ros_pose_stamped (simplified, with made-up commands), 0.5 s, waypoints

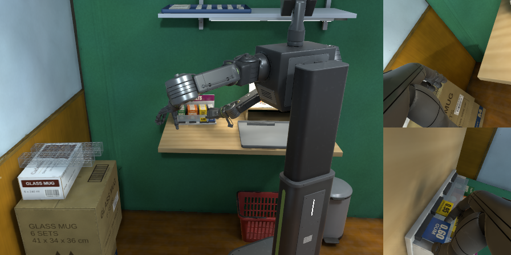R 633 54 47, 81 -33 -49, 38 92 1, 20, tips 12 17 104, 12 62 105, 5 37 56, -8 35 50, -18 34 45. L 342 430 181, 0 0 -100, -90 -43 0, 81, tips 13 10 103, 18 -89 104, 3 -90 105, -11 -90 102, -24 -88 86. Base. Camera -1027 942 802, 83 -38 -40, -42 -91 0
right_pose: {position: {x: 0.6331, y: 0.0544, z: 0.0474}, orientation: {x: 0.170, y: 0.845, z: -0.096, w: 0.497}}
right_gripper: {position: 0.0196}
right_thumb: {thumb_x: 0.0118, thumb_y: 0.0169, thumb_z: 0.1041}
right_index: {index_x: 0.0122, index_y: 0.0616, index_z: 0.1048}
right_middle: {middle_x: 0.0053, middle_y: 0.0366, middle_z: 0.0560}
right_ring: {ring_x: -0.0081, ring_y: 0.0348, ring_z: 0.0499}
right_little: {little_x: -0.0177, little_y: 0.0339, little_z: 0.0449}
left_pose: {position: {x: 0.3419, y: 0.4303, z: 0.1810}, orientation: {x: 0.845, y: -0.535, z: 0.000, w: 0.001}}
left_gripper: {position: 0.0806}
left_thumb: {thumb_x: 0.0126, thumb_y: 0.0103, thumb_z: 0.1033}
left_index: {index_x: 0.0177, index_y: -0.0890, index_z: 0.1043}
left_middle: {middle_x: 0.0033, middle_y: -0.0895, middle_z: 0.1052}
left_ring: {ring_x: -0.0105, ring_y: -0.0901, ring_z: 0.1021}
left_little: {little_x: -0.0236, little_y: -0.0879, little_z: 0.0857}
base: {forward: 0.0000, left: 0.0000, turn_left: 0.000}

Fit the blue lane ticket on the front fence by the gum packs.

right_pose: {position: {x: 0.6322, y: 0.0539, z: 0.0529}, orientation: {x: 0.174, y: 0.835, z: -0.090, w: 0.514}}
right_gripper: {position: 0.0049}
right_thumb: {thumb_x: 0.0131, thumb_y: 0.0229, thumb_z: 0.1032}
right_index: {index_x: 0.0127, index_y: 0.0564, index_z: 0.1042}
right_middle: {middle_x: 0.0053, middle_y: 0.0366, middle_z: 0.0567}
right_ring: {ring_x: -0.0081, ring_y: 0.0349, ring_z: 0.0498}
right_little: {little_x: -0.0171, little_y: 0.0341, little_z: 0.0456}
left_pose: {position: {x: 0.3421, y: 0.4304, z: 0.1809}, orientation: {x: 0.845, y: -0.535, z: 0.000, w: 0.001}}
